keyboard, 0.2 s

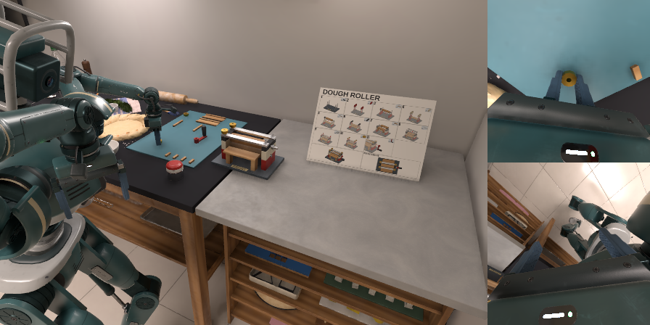R -323 440 545, 0 100 -1, -83 -1 -56, 110. L -380 650 1240, 0 100 0, 22 0 -97, 25. Base. Camera 1573, 0 52 85, 100 0 0

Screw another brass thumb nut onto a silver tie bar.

L> r26 x25
